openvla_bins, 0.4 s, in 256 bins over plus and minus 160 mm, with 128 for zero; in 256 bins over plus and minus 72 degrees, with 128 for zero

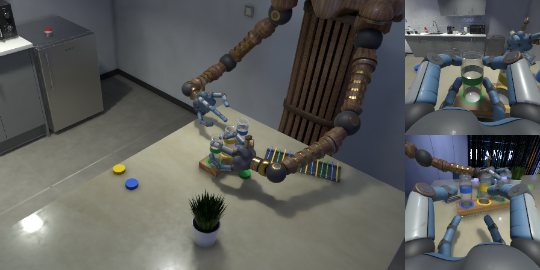R 78 -102 1856, 53 52 -67, -64 76 8, 97, tips 0 -58 179, 59 0 179, 0 58 179, -59 -1 179. L 66 50 1642, -80 -35 48, 44 -89 8, 66, tips 0 42 177, 42 -2 177, 4 -44 178, -44 4 178. Base. Camera 1123, 6 -81 -58

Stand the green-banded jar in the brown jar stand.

128 128 128 128 128 128 127 128 128 128 128 128 128 128 128 128 128 128 128 128 128 128 128 128 128 92 127 141 132 147 118 136 140 107 136 107 140 136 128 128 128
